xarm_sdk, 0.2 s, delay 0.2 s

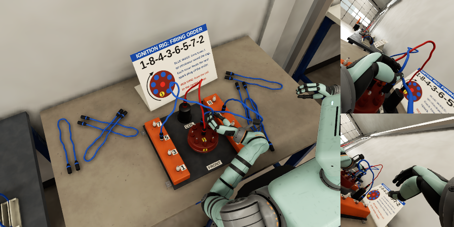R 362 -285 236, 51 71 -48, 24 42 87, 22, tips 12 22 104, 20 57 105, 5 57 105. L 452 65 206, 100 0 3, 0 -99 -17, 1, tips 13 -36 103, 20 -50 105, 6 -49 105. Base. Camera 5 449 1052, 52 -23 -83, -44 -90 -3
right.set_servo_cartesian([361.8, -285.0, 235.8, 118.9, 2.7, 145.8])
right.set_gripper_position(233)
right.move_thumb(12.2, 22.1, 104.2)
right.move_index(19.7, 56.8, 105.1)
right.move_middle(5.2, 56.8, 104.7)
left.set_servo_cartesian([452.2, 65.0, 206.3, -79.4, -80.1, -100.5])
left.set_gripper_position(10)
left.move_thumb(13.4, -35.8, 102.6)
left.move_index(19.6, -49.9, 104.6)
left.move_middle(5.6, -48.8, 104.5)
base.move(0.0, 0.0, 0.0)

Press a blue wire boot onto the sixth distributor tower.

right.set_servo_cartesian([361.5, -285.0, 235.9, 118.9, 2.8, 145.8])
right.move_thumb(12.1, 22.1, 104.3)
right.move_index(19.7, 56.7, 105.1)
right.move_middle(5.4, 57.4, 104.8)
left.set_servo_cartesian([452.1, 65.0, 205.9, -79.7, -79.9, -100.3])
left.set_gripper_position(5)
left.move_thumb(14.3, -48.6, 96.7)
left.move_index(18.5, -42.3, 101.8)
left.move_middle(4.8, -42.4, 101.6)
